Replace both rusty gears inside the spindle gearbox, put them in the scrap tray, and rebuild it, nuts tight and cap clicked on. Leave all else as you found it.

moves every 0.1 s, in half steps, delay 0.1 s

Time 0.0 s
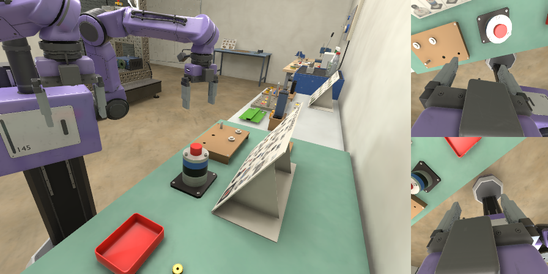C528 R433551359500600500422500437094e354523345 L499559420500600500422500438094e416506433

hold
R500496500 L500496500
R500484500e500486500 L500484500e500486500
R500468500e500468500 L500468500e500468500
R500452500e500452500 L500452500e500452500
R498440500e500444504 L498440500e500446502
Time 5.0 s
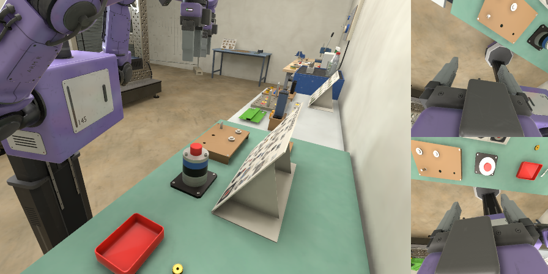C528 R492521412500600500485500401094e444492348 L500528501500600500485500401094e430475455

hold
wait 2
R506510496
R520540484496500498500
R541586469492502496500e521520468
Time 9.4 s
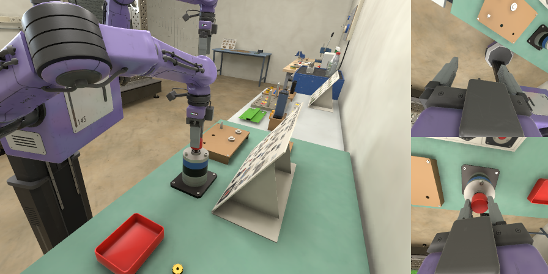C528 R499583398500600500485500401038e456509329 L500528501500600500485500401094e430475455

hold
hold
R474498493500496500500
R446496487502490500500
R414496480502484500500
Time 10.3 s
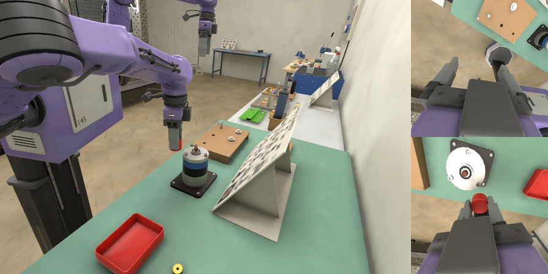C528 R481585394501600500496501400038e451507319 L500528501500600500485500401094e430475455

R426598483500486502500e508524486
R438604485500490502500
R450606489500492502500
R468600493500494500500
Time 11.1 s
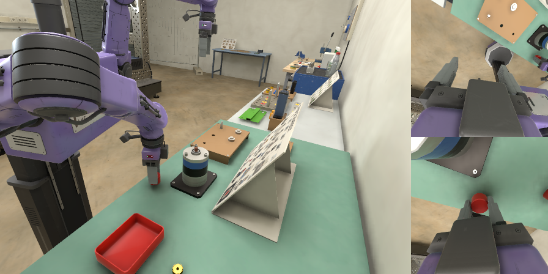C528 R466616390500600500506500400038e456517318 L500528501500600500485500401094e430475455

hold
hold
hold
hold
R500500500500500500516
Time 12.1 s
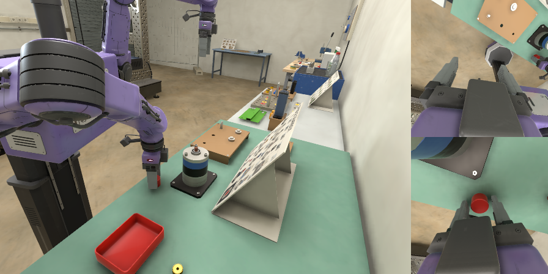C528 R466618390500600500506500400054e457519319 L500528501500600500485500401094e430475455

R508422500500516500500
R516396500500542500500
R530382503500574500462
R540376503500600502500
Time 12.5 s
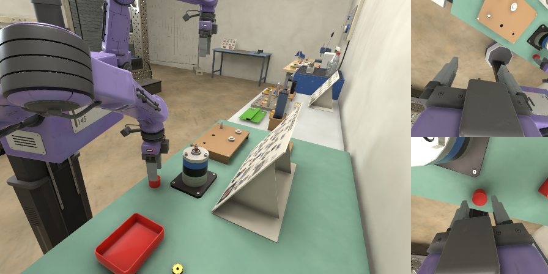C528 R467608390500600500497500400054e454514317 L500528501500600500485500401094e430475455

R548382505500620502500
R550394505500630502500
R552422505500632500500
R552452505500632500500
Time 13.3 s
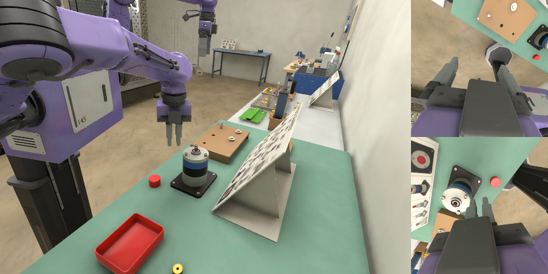C528 R483581392499600501401499489016e449505318 L500528501500600500485500401094e430475455

R552500505498634500500
R552500505500634500500
R552498505500632498500
R552498505500632498500
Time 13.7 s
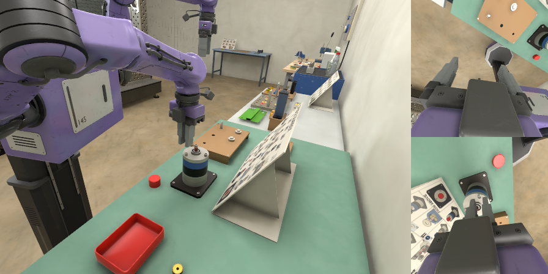C528 R492581393499600500422499563016e451505323 L500528501500600500485500401094e430475455

R550498505500632498500
R550500505500632500500e511500532
R548504503500624500500
R544512503498612500500
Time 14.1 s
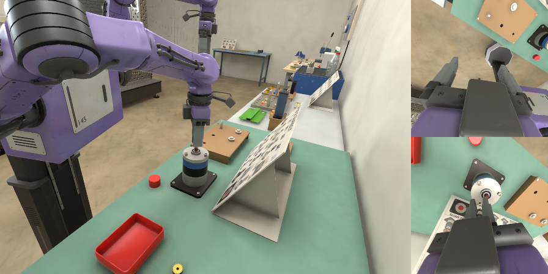C528 R501581393499600501489499599016e453506327 L500528501500600500485500401094e430475455

R532522503498584500500
R518530502500550500500
R508528500
R502518500
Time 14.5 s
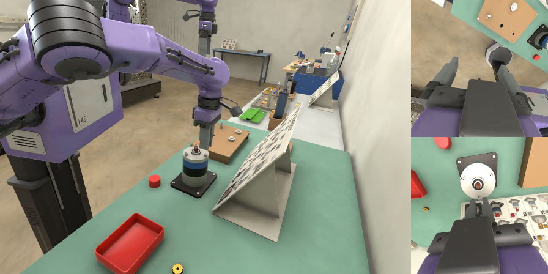C528 R507584394499600500542500591016e455508332 L500528501500600500485500401094e430475455

hold
hold
hold
hold
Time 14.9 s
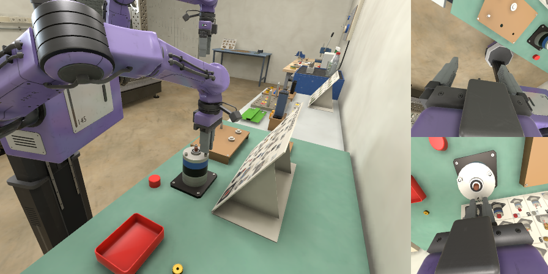C528 R507586394499600501545500589016e456509332 L500528501500600500485500401094e430475455

R500518498
R500532498498500498500
R500532498
R500518500500500498484
R500506500500500500500
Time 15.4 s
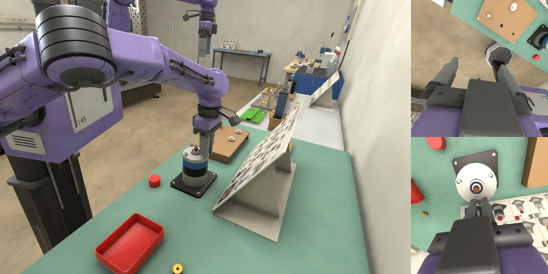C528 R507590394500600500545500589016e457510332 L500528501500600500485500401094e430475455

hold
hold
R500502500500492500500
R500502500500452500500
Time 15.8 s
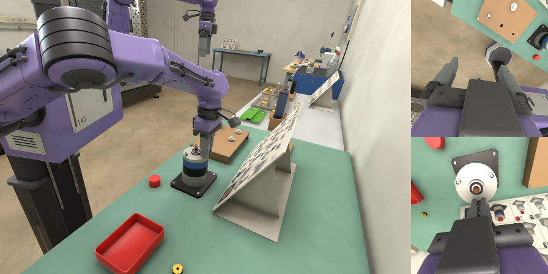C528 R507591394500600500545500589009e457510332 L500528501500600500485500401094e430475455

R500502500500406500500
R500502500500370500500
R500500500500356500500
R500500500500352500500
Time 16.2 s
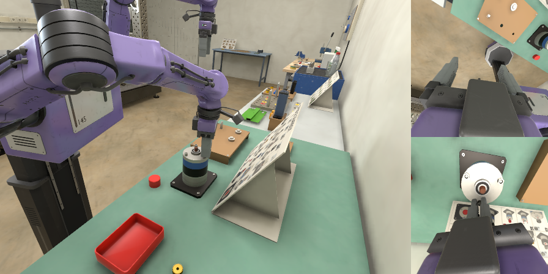C528 R507591394500600500503500600009e457511331 L500528501500600500485500401094e430475455

R500500500500352500500
R500500500500352500500e502504498
R500502500500360500500
R500502500500402500500
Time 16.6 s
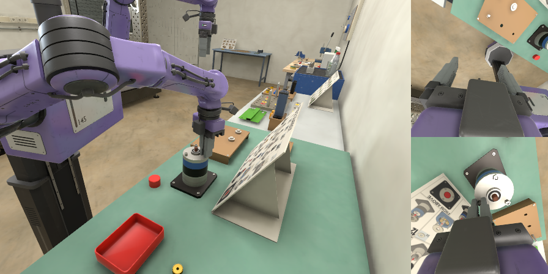C528 R507591394500600500425500567009e458513330 L500528501500600500485500401094e430475455

R500502500500448502500
hold
hold
R500502500500500500500
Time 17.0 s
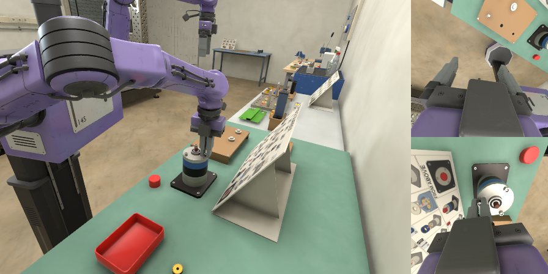C528 R507591394500600500404500529009e458513330 L500528501500600500485500401094e430475455

hold
hold
R500502500500500500510
R500502500500500500506
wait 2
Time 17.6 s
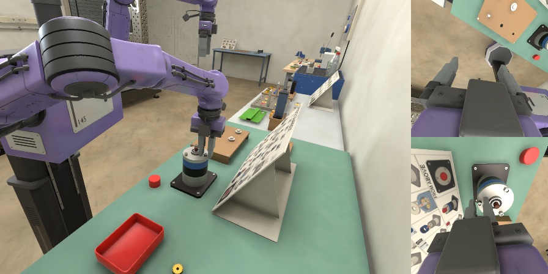C528 R507591394500600500404500528015e458513330 L500528501500600500485500401094e430475455

R500494500500522500500
R500488500500558500500
R500486500500592500500
R498490500500610500500
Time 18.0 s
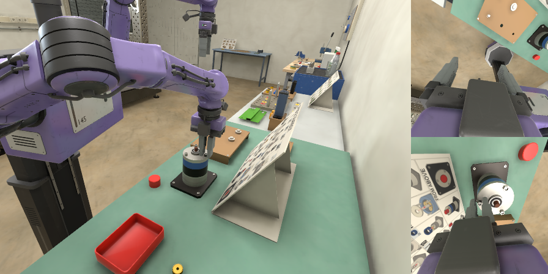C528 R507590394500600500408500540015e458513330 L500528501500600500485500401094e430475455

R498494500500616500500
R500498500500618500500e496490506
R500500500500618500500
R500500500500618500500
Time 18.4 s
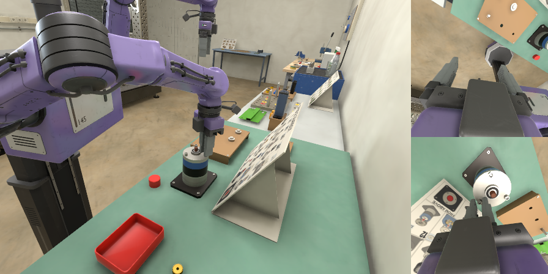C528 R507589394500600500452500588015e457512330 L500528501500600500485500401094e430475455

R500500500500618500500
R500500500500618500500
R500504500500618500500
R500510500500618500500e498494508
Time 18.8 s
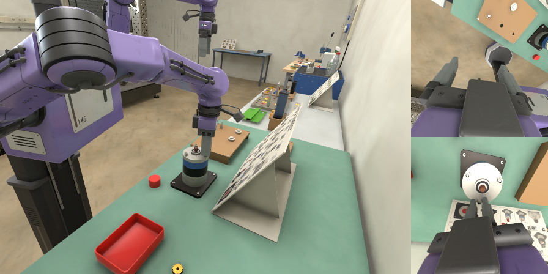C528 R507589394500600500520500598015e457510331 L500528501500600500485500401094e430475455

R500512500500596500500e498494510
R500510500500560500500
R500504500500526500485
hold
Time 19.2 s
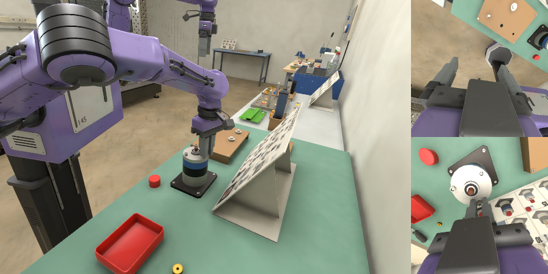C528 R508591394500600500571500571015e457510332 L500528501500600500485500401094e430475455

R500500500
hold
R500500500500474500500
R500500500500426500500
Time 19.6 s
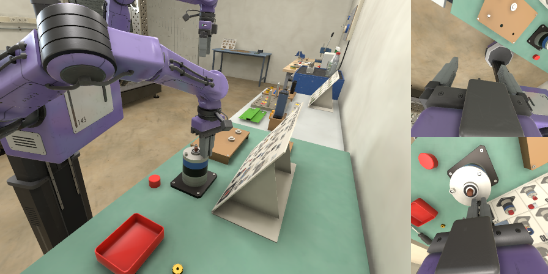C528 R507591394500600500573500569009e457510332 L500528501500600500485500401094e430475455

R500500500500384500500
R500500500500362500500
R500500500500356500500
R500500500500354500500
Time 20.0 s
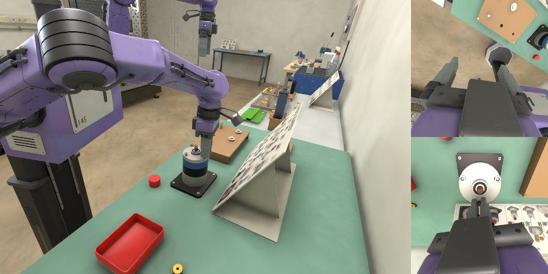C528 R507591394500600500516500599009e457511331 L500528501500600500485500401094e430475455

R500500500500352500500
R500500500502352500500
R500500500502352500500e500502496
R500500500502352500500
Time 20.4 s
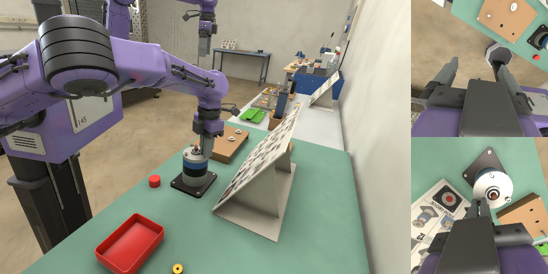C528 R507591394500600500443500582009e458513330 L500528501500600500485500401094e430475455

R500500500500352500500
R500500500500354500500
R500500502500354500500
R500500502500352500500
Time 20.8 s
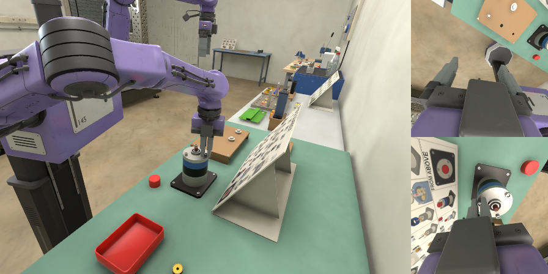C528 R507591394500600500400500499009e458513330 L500528501500600500485500401094e430475455

R500500502500378500500
R500500500502424500500
hold
hold
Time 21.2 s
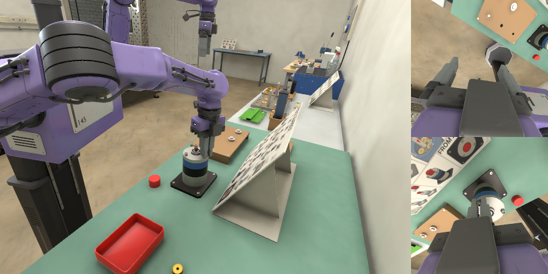C528 R507591394500600500421500439009e458514329 L500528501500600500485500401094e430475455

hold
hold
R500500500500500500510
R500500500500500500506
hold
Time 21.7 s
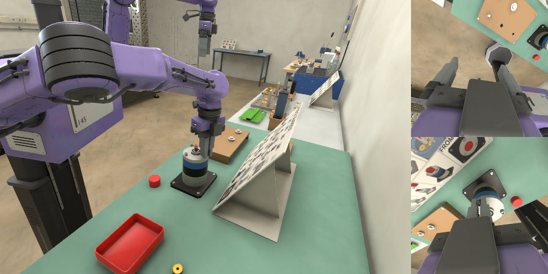C528 R507591394500600500422500438018e458515329 L500528501500600500485500401094e430475455

hold
R500498500
R500492500
R500486500500508500500
R500488500500546500500
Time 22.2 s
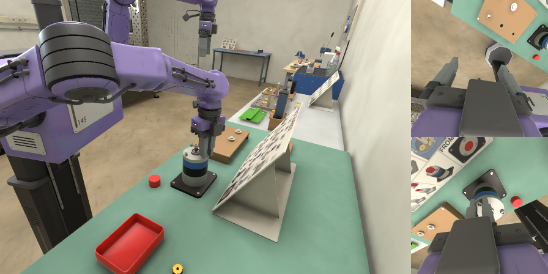C528 R507591394500600500422500438015e458514329 L500528501500600500485500401094e430475455

R498494500500590500500
R498498500500622500500e496488506
R500500500500634500500
R500498500500636500500
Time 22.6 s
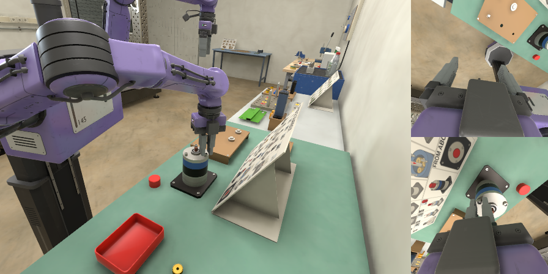C528 R507589394500600500403500475015e458513329 L500528501500600500485500401094e430475455

R500500500500638500500
R500500500500638500500
R500500500500638500500
R500500500500638500500
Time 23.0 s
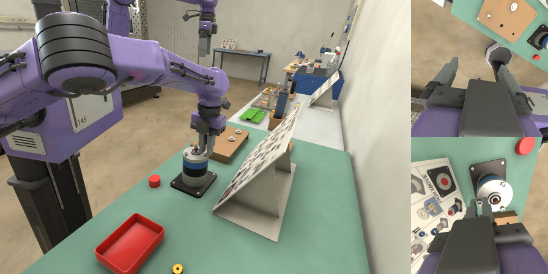C528 R507589394500600500415500553015e457512330 L500528501500600500485500401094e430475455

R500500500500638500500
R500500500500638500500
R498500500500638500500e496488510
R498500500500638502500
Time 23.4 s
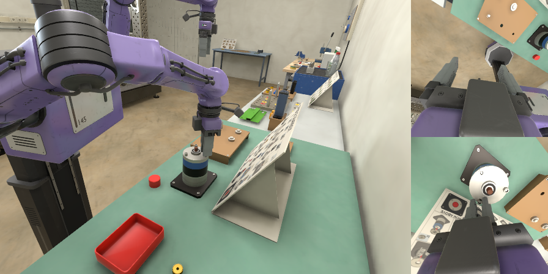C528 R508589394500600500480500598015e457511330 L500528501500600500485500401094e430475455

R500500500500638500500
R500498500500638500500
R500500500500638500500
R500500500500638502500
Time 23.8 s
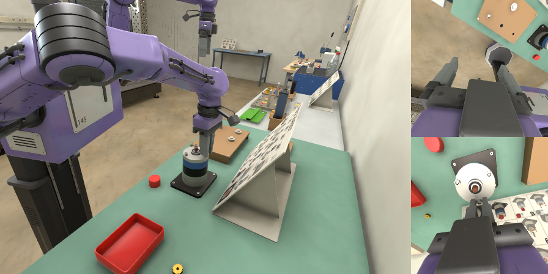C528 R507589394500600500558500581015e456509332 L500528501500600500485500401094e430475455

R500500500500638500500e494486512
R500498500500636500500
R498500500500632500500
R500506500500604500500
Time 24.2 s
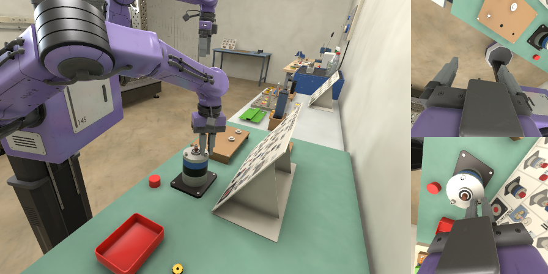C528 R507589394500600500599500514015e456507333 L500528501500600500485500401094e430475455

R500512500500570500500
R500512498500536500500
R500508500500514502485
R500502500500504500500
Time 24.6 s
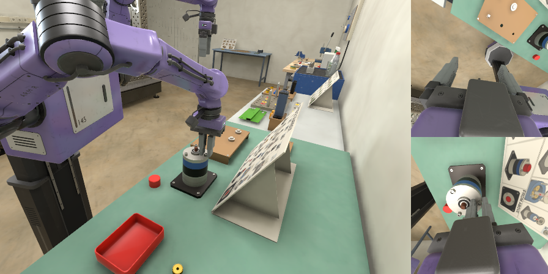C528 R507591394500600500594500465015e455507334 L500528501500600500485500401094e430475455

hold
hold
R500500500500492500500
R500500500500452500500
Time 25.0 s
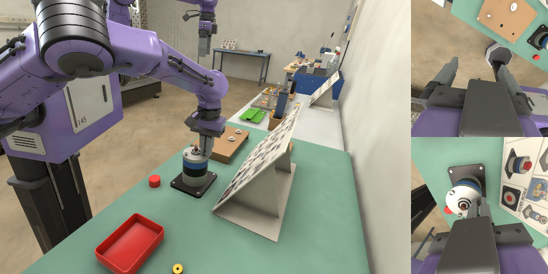C528 R507591394500600500593500463009e455507335 L500528501500600500485500401094e430475455

R500500500500408500500
R500500500500374500500
R500500500500362500500
R500500500500360500500e504508492
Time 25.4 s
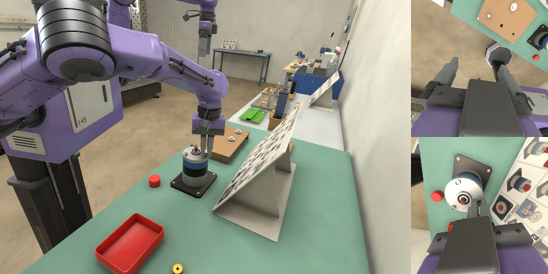C528 R507591394500600500599500515009e456508334 L500528501500600500485500401094e430475455

R500500500502358500500
R500500500502358500500
R500500500500358500500
R500500500500358500500
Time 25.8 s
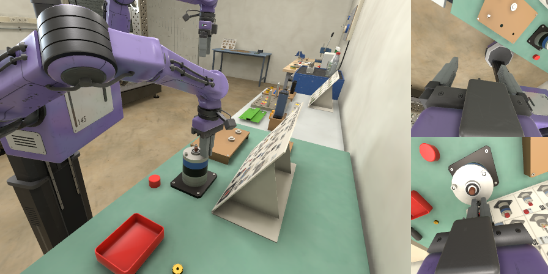C528 R507591394500600500563500577009e457510332 L500528501500600500485500401094e430475455

R500500500500358500500
R500500500500358500500
R500500500502356500500e500504496
R500500500502356500500
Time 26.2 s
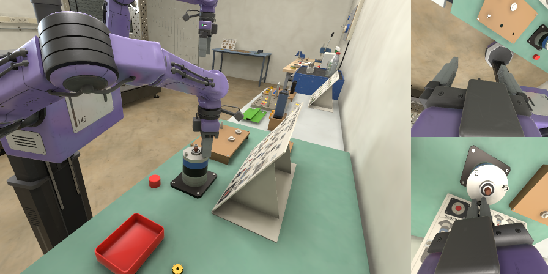C528 R507591394500600500474500597009e458512331 L500528501500600500485500401094e430475455

R500500500500358500500
R500500500500358500500
R500500500500358500500
R500500500500358500500
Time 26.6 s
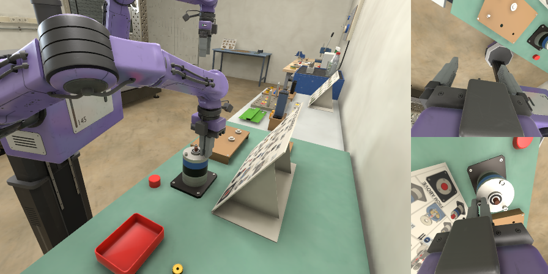C528 R507591394500600500416500554009e458513330 L500528501500600500485500401094e430475455

R500500500500358500500
R500500500500358500500
R500500500502358500500
R500500500500358500500
